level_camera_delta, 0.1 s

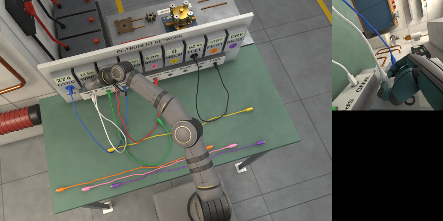R -311 1002 498, -30 89 34, -92 -17 -35, 3, tips 15 28 91, 15 49 93, 5 38 53. Base. Camera 1181, -1 93 37, 100 1 0

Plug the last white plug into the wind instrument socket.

R499500505500500500497t500507497i501493497m500500500 B500500500
